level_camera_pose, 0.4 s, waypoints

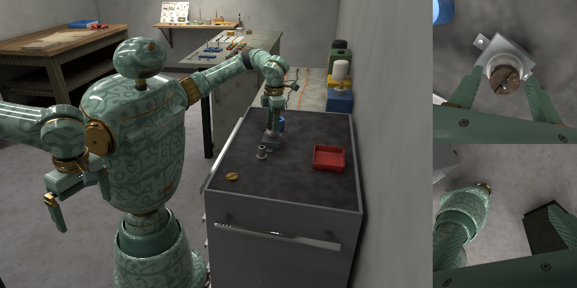R -315 476 566, -4 100 2, -55 -1 -84, 110. L 187 539 1092, 0 100 0, 14 0 -99, 58. Base. Camera 628, -2 49 87, 100 4 0
R421619392496600502445499416110 L547635523500600500514500401058 B500500500

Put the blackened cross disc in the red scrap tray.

R421619392496600501445499416110 L547635523500600500514500401018
